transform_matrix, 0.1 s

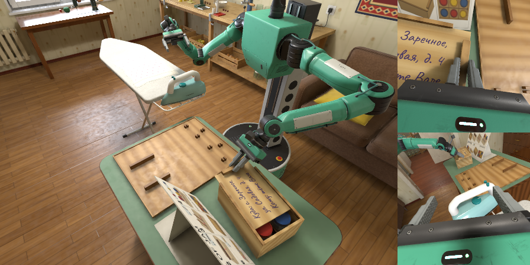R 557 -157 325, 4 96 -28, 99 -7 -10, 110. L 582 577 122, 68 6 -73, 9 -100 1, 15. Base. Camera 916 1042 803, -28 -69 -67, -93 38 -1
right matrix: 0.112 0.993 0.043 0.557 0.272 -0.072 0.960 -0.157 0.956 -0.096 -0.278 0.325; gripper: 0.110
left matrix: 0.725 0.094 0.683 0.582 0.074 -0.996 0.058 0.577 0.685 0.008 -0.728 0.122; gripper: 0.015
base: 0.000 0.000 0.000

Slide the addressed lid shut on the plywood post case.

right matrix: 0.111 0.993 0.043 0.557 0.271 -0.072 0.960 -0.157 0.956 -0.095 -0.277 0.325
left matrix: 0.723 0.096 0.684 0.580 0.073 -0.995 0.062 0.604 0.687 0.005 -0.727 0.122; gripper: 0.006
